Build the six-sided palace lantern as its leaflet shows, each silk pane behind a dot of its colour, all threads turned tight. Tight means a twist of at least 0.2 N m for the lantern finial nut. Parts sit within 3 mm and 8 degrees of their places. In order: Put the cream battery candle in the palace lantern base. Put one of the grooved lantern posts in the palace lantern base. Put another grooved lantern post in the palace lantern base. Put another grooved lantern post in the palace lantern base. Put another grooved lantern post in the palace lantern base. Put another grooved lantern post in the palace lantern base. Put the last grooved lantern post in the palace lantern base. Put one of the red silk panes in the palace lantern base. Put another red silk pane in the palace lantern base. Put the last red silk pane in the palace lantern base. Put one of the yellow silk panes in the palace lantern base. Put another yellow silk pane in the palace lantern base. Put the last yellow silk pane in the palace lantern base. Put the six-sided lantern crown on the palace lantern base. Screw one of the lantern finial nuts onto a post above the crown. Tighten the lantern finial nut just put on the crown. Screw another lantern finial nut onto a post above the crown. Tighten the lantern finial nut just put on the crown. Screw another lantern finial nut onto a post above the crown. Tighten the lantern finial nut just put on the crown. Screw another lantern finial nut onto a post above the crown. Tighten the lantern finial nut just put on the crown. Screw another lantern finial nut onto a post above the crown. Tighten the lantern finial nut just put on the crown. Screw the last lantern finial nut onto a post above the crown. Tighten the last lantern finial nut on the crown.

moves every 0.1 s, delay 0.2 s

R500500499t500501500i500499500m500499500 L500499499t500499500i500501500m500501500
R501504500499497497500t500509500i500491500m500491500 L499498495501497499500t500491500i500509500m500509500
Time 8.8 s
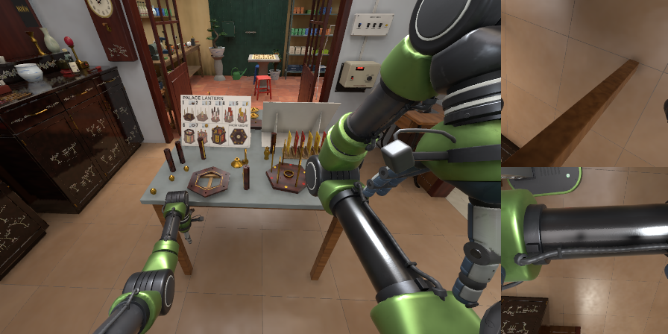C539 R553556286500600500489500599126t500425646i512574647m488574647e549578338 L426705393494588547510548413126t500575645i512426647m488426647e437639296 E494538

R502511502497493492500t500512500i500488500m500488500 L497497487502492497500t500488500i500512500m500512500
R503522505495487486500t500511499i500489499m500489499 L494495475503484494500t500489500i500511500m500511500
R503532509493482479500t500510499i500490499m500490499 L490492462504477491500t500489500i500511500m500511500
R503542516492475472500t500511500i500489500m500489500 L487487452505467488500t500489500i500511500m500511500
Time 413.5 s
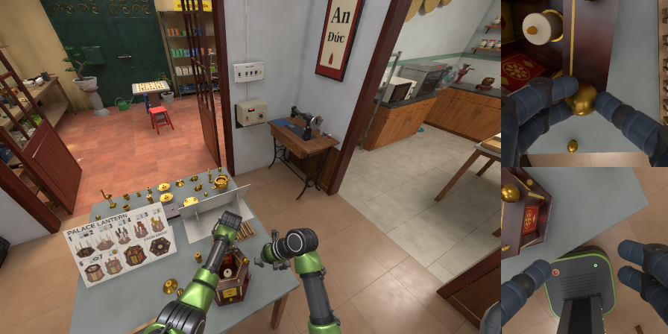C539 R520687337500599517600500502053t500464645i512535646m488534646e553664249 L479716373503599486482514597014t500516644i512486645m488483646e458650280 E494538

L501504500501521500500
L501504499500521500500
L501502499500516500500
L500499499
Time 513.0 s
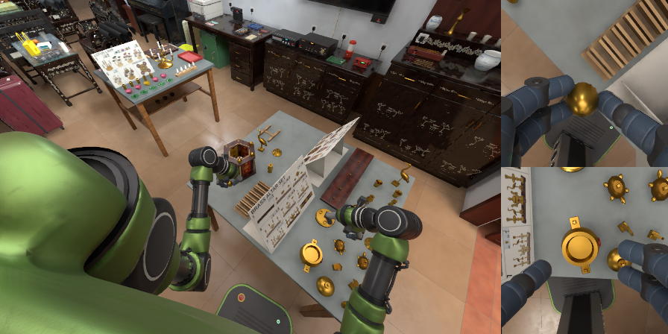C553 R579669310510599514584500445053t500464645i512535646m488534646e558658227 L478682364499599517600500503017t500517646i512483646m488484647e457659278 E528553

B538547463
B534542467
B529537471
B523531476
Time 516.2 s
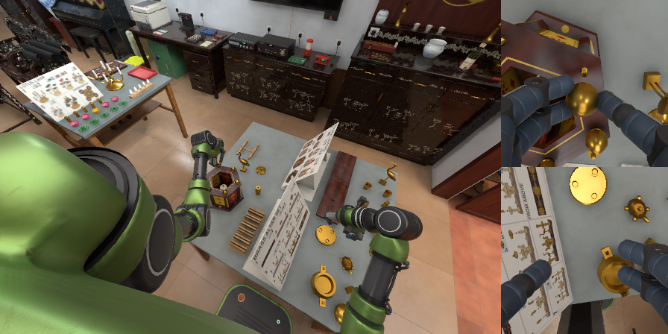C553 R579669309510599514584500445053t500464645i512535646m488534646e559658223 L459704409500600499546500589017t500517646i512483646m488484647e455649307 E528553

hold
hold
L499500500
L498501501
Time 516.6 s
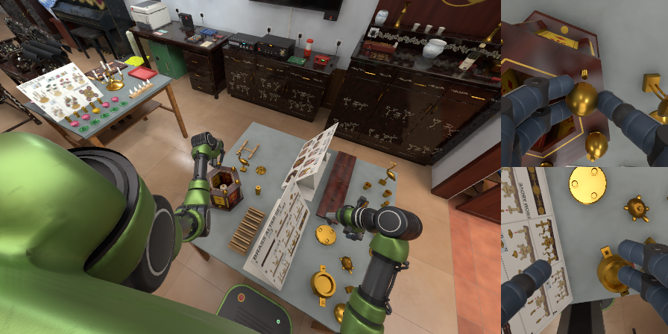C553 R579669309510599514584500445053t500464645i512535646m488534646e559658224 L459704409500600500546500589017t500517646i512483646m488484647e455649307 E528553

L496502502
L496502502500500501500
L497503501
L498504500
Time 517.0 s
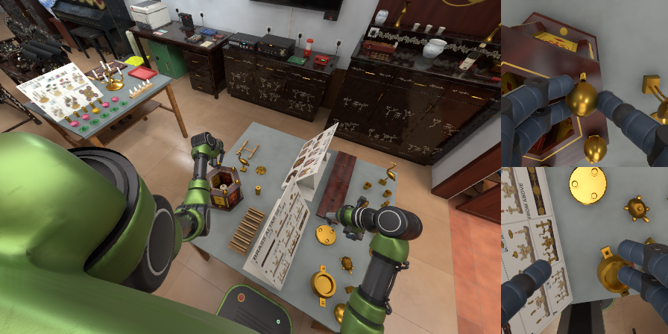C553 R579669309510599514584500445053t500464645i512535646m488534646e559658224 L458705410500600500546500589017t500517646i512483646m488484647e455649308 E528553

L499505500
L500505499
L500505499
L500505498
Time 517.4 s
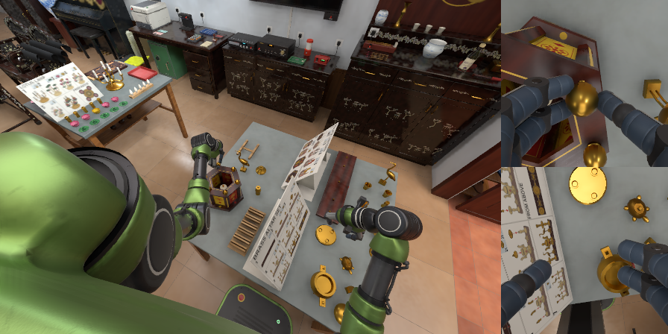C553 R579669309510599514584500445053t500464645i512535646m488534646e559658224 L457707411499600500546501589017t500517646i512483646m488484647e455649309 E528553

L500499499
L500498498t500493497i500506498m500507497
hold
Lm500506498
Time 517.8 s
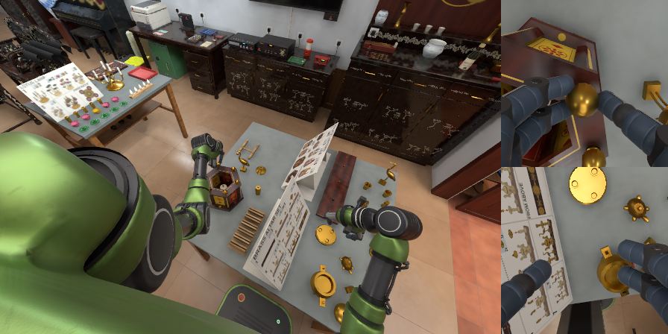C553 R579669310510599514584500445053t500464645i512535646m488534646e559658224 L457708411499600500546500589017t500517646i512483646m488484647e455648309 E528553

hold
hold
L501498498i500505499
L501494498t500494498i500504499
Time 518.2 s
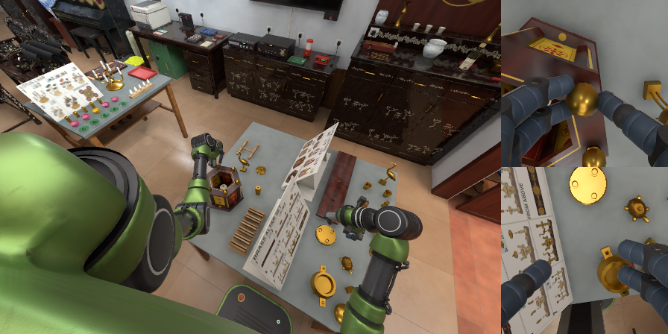C553 R579669309510599514584500445053t500464645i512535646m488534646e559658224 L457708411499600500546500589017t500517645i512483646m488484647e455648309 E528553

L502490498
L504489496i500505498
L506491495500499499500
L506495495
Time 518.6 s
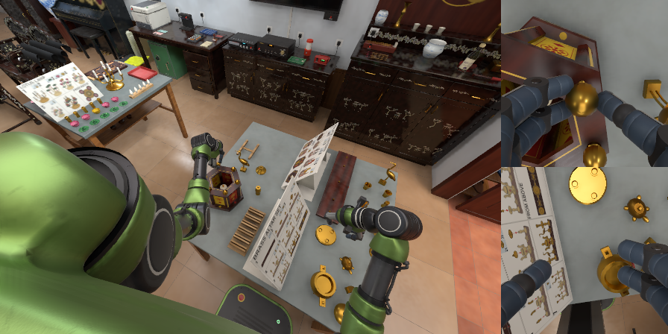C553 R579669309510599514584500445053t500464645i512535646m488534646e559658224 L457706410499600500546500589017t500517645i512483646m488484647e455649308 E528553

hold
hold
hold
Li500506498
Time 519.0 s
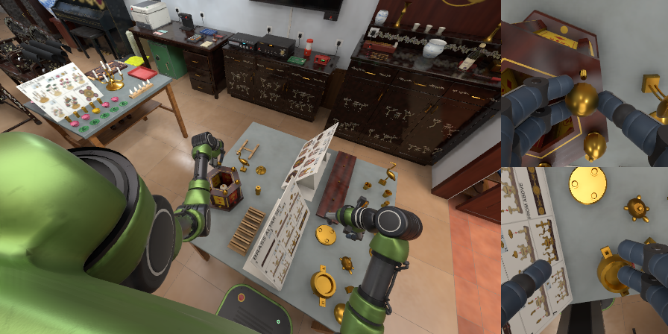C553 R579669309510599514584500445053t500464645i512535646m488534646e559658224 L459704410500600500546500589017t500517645i512483646m488484647e455649307 E528553

Lt500492498i500507498m500508497
L498499500500501500500
L497500501
L496502501t500492497
L496502501
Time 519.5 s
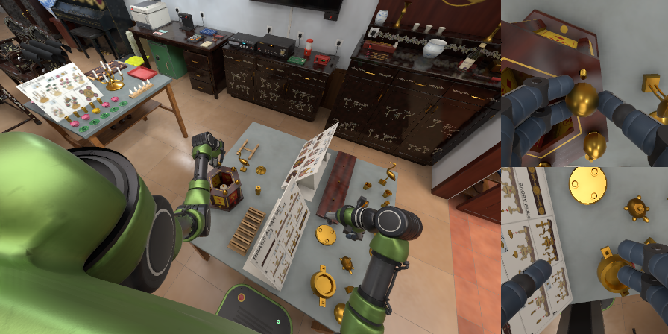C553 R579669309510599514584500445053t500464645i512535646m488534646e559658224 L459705410500600500546500589017t500517645i512483646m488484647e455649307 E528553

L496503501
L497504500
L498505499
L500505499
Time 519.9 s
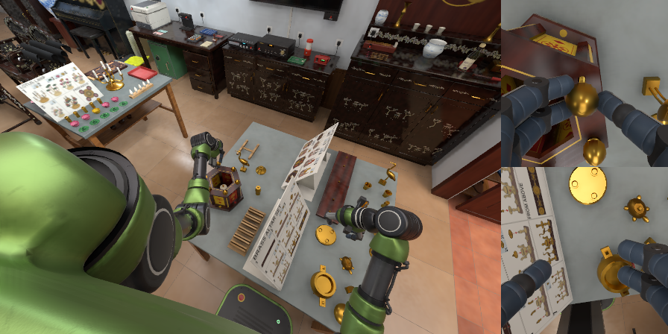C553 R579669309510599514584500445053t500464645i512535646m488534646e559658224 L457706410500600499546500589016t500517645i512483646m488484647e455649308 E528553

L500505499
L500505499
L500506498
L500505498
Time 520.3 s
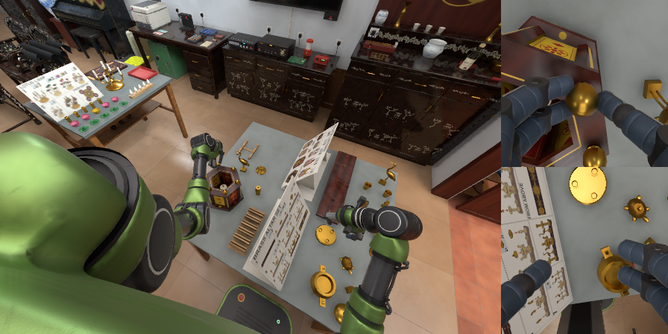C553 R579669309510599514584500445053t500464645i512535646m488534646e559658224 L457708411500600499546500589016t500517645i512483646m488484647e454648309 E528553

hold
L500501499
hold
hold
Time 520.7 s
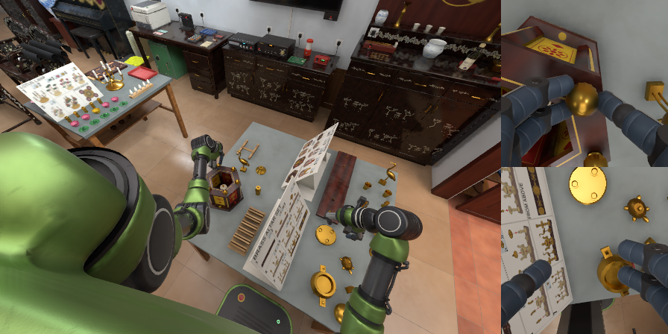C553 R579669309510599514584500445053t500464645i512535646m488534646e559658224 L457710410500600499546500589016t500517645i512483646m488484647e454648309 E528553

L500499499499512502500
L501499499498526503500
L501499499496544505500
L501499499494556507500
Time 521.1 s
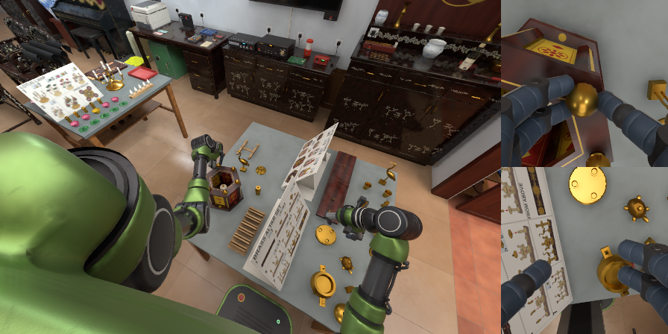C553 R579669309510599514584500445053t500464645i512535646m488534646e559658224 L457710411499600499552502585016t500517645i512483646m488484647e454648310 E528553

L501499498494565509500
L501498498496568510500
L500498497498569510500
L500498497500569508500
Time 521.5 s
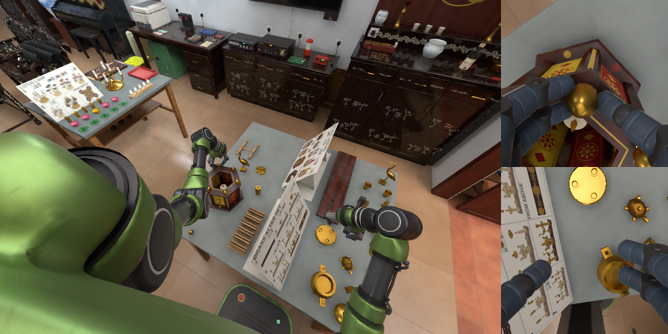C553 R579669309510599514584500445053t500464645i512535646m488534646e559658224 L457710410488599497593513534016t500517645i512483646m488484647e453642319 E528553

L499498497500569506500
L498498497500569503500
L497498497499569502500
L496498498499569501500
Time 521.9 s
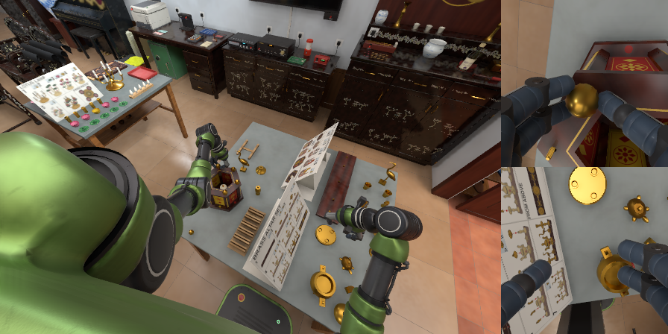C553 R579669309510599514584500445053t500464645i512535646m488534646e559658224 L457710410482598511587521455017t500518645i512484646m488485647e455637326 E528553

L496498499499569501500
L496498499500569501500
L496498500500569502500
L497498500500569502500
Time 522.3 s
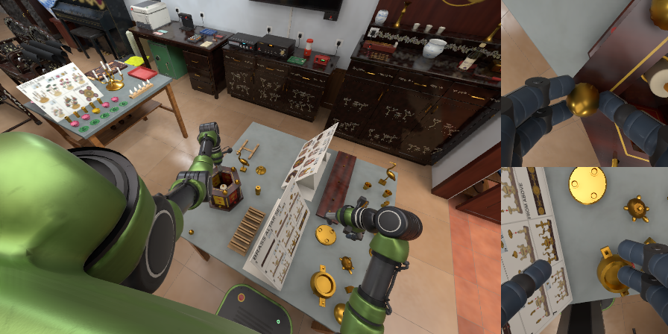C553 R579669309510599514584500445053t500464645i512535646m488534646e559658224 L456710410495598521525521406017t500518645i512484646m488485647e456634330 E528553

L497498501500569502500
L497498501501569502500
L498498502501569501500
L498498502501570501500
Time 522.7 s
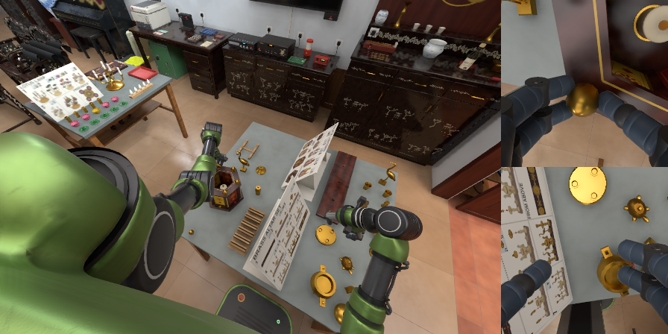C553 R579669309510599514584500445053t500464645i512535646m488534646e559658224 L456710410512598518447521418017t500518645i512484646m488485647e458634330 E528553

L499498502501570501500
L499498502501569502500
L500498502501569501500
L501498502501569501500
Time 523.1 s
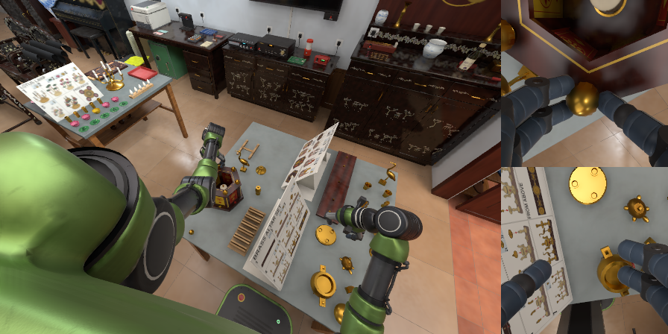C553 R579669309510599514584500445053t500464645i512535646m488534646e559658224 L456710410521598503404522485017t500518645i512483646m488485647e459637326 E528553

L501498501501569501500
L502498500501568501500
L502498500501568500500
L502498500501565500500
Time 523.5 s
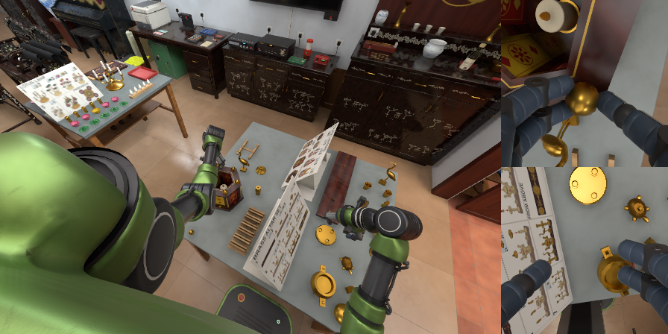C553 R579669309510599514584500445053t500464645i512535646m488534646e559658224 L456710411516598487424521561017t500518645i512483646m488485647e459640322 E528553

L501498499501546500500
hold
L500498499
hold
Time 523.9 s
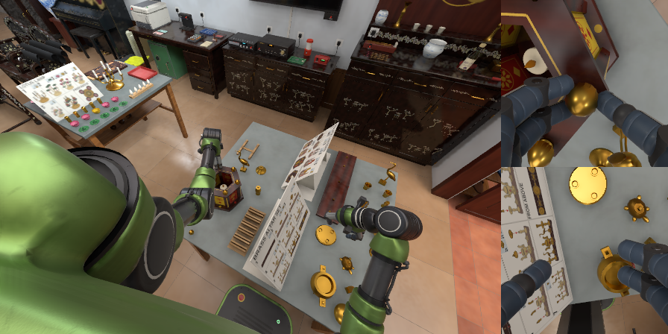C553 R579669309510599514584500445053t500464645i512535646m488534646e559658224 L457710411504598480480520596017t500517645i512483646m488484647e458642319 E528553

hold
L500497499499498499500t500494499i500505498m500506498
L500496499499495499500t500498499i500502499m500502499
L499496499499485499500t500501500i500499500m500499500
L499497498500473500500t500502500i500498500m500498500
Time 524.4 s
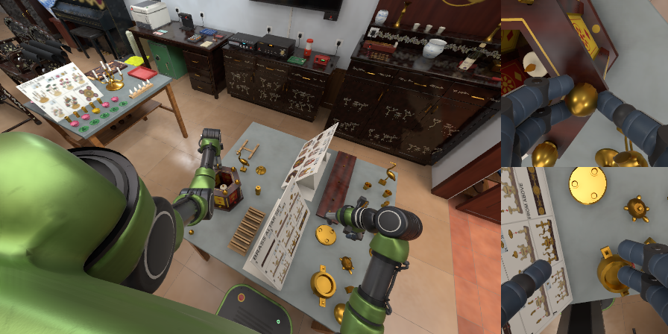C553 R579669309510599514584500445053t500464645i512535646m488534646e559658224 L457710411504598480481521596017t500518645i512483646m488484647e457642319 E528553

L498497497500456500500t500503500i500497500m500497500
L498498496499442500500t500504500i500496500m500497500
L498499497499433500500t500505500m500495499
L499500497499429501500t500503500
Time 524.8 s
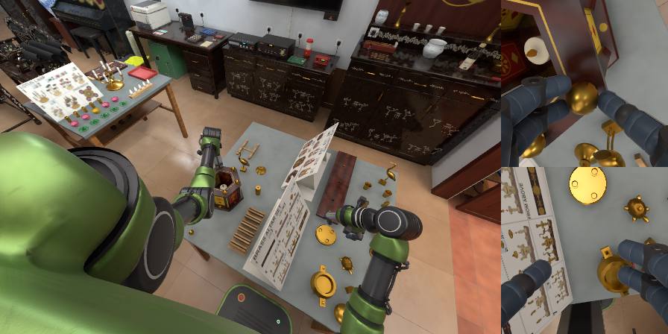C553 R579669309510599514584500445053t500464645i512535646m488534646e559658224 L456709411512598482448521583023t500520645i512480647m488481647e458642320 E528553

L499499497500428501500m500498499
L499499496499428501500i500499500
L500498496499428501500
L501498497499428501500
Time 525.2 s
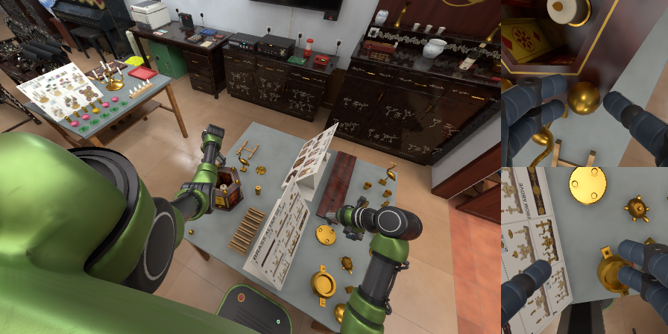C553 R579669309510599514584500445053t500464645i512535646m488534646e559658224 L456709410521598494406522526030t500524645i512477647m488477647e459640323 E528553

L501499496499428501500
L501499497499428500500
L502499497499428500500
L502498498499428500500
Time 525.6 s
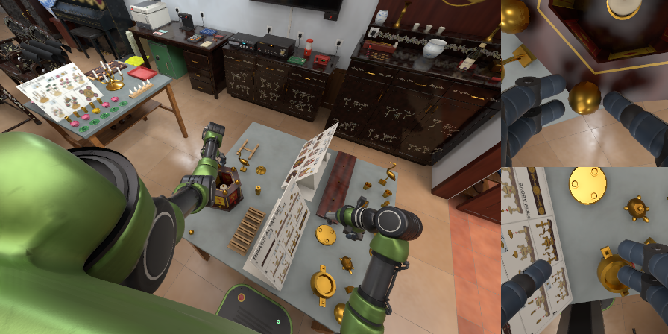C553 R579669309510599514584500445053t500464645i512535646m488534646e559658224 L456709410516598514426521436030t500524645i512477647m488477646e458635328 E528553

L503498498499428500500
L502498498499428500500
L502498499500428500500
L502499499500428500500
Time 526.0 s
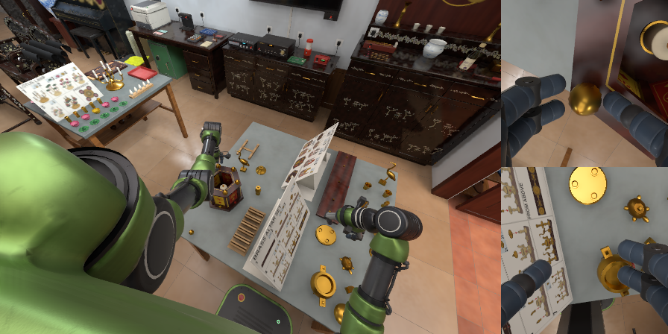C553 R579669309510599514584500445053t500464645i512535646m488534646e559658223 L457709410500598521501521402030t500524645i512477647m488477646e457633330 E528553

L502499500500428499500
L501499500500428499500
L501499500500428499500
L500499500500428499500
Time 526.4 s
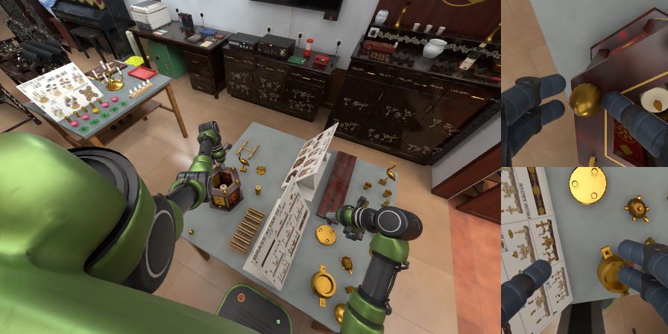C553 R579669309510599514584500445053t500464645i512535646m488534646e559658223 L457709410485598515568521430030t500524645i512477647m488477646e456635329 E528553

L500498501500428499500
L500499500500428500500
L499499500500428500500
L499499500500428500500
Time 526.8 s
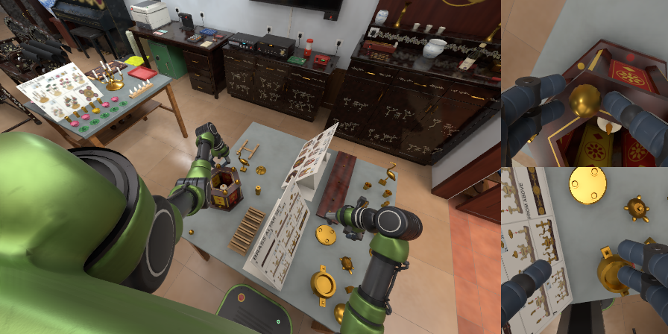C553 R579669309510599514584500445053t500464645i512535646m488534646e559658224 L457709411479598498597521507030t500524645i512477647m488477646e455638325 E528553

L499498500501428500500
L499499500501432500500
L500499500501453500500
L500499500501476500500
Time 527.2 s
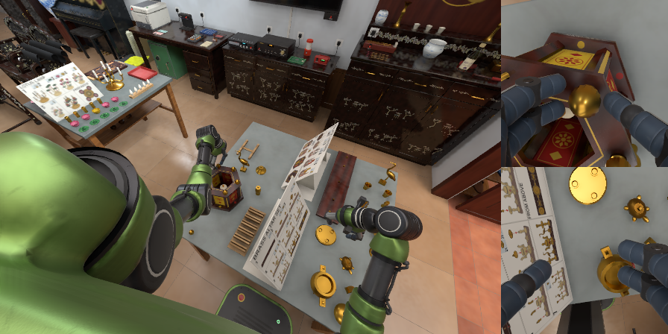C553 R579669309510599514584500445053t500464645i512535646m488534646e559658224 L456709411488598482557522579030t500524645i512477647m488477646e456641321 E528553

hold
hold
hold
hold
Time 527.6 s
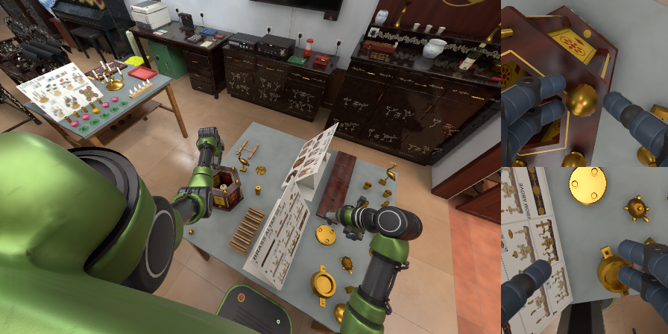C553 R579669309510599514584500445053t500464645i512535646m488534646e559658224 L456709411497598479520521596030t500524645i512477647m488477646e456642320 E528553

hold
L501498498
L501498497
hold
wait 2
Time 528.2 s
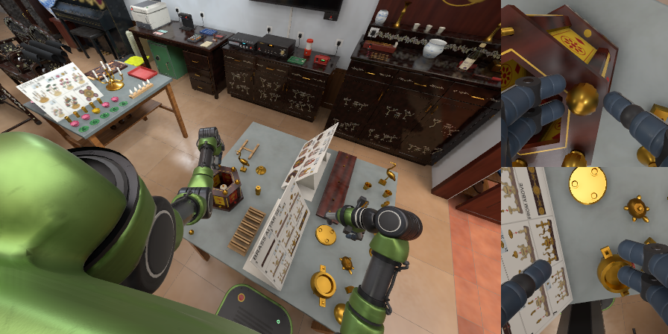C553 R579669309510599514584500445053t500464645i512535646m488534646e559658224 L457709411496598479520521596030t500524645i512477647m488477646e456642319 E528553

L500499499500502501500t500496500i500504500m500504500
L500500500500504501500t500495500i500505500
L501499500501509501500t500495500i500505500m500504500
L501499499501515500500t500495500i500505500m500504500
L502499498500526500500t500495500i500505500m500501500
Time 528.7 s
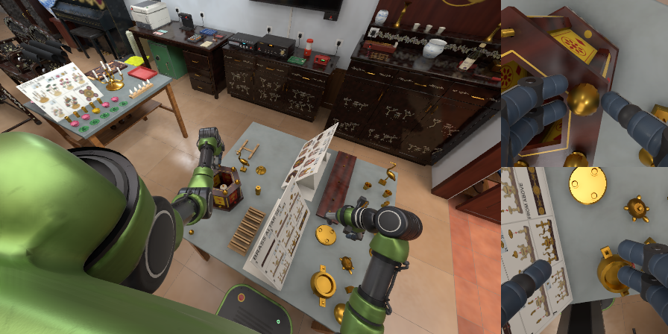C553 R579669309510599514584500445053t500464645i512535646m488534646e559658224 L456709411495598479522521595025t500521645i512479647m488479646e456642319 E528553

L502499498500537500500t500499500i500505500m500499500
L502499497500550500500t500497499i500502499m500502499
L502499496500560500500t500491497i500505498m500507498
L502499496500567500500t500489495i500506497m500509497
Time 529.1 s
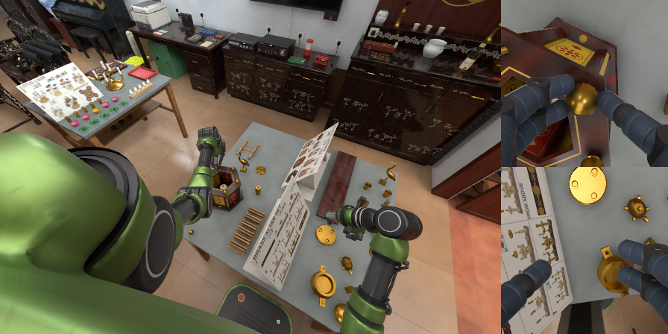C553 R579669309510599514584500445053t500464645i512535646m488534646e559658224 L457709411488598482553521582019t500518646i512484647m488480647e456642320 E528553

L502499496499570500500t500488495
L501499495499570500500t500487495i500507497m500509497
L500498495499570500500t500486495i500508497m500511497
L499498495499570499500
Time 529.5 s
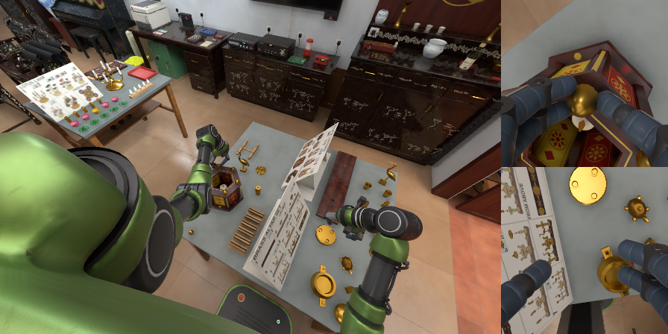C553 R579669309510599514584500445053t500464645i512535646m488534646e559658223 L457710410479598494593522530017t500517645i512485646m488482646e455640322 E528553

L498498495499570500500
L497498496499569500500t500487495
L497498496499569501500
L496498497499569501500
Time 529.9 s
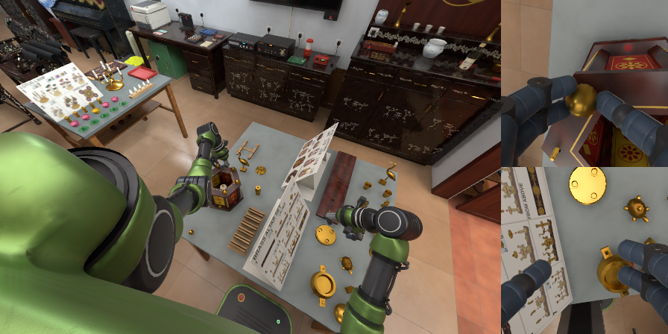C553 R579669309510599514584500445053t500464645i512535646m488534646e559658223 L457710410483598513578522442016t500517645i512485646m488482646e455636328 E528553

L496498497499570501500
L496498498500570501500
L496498499500570501500
L496498500500570501500
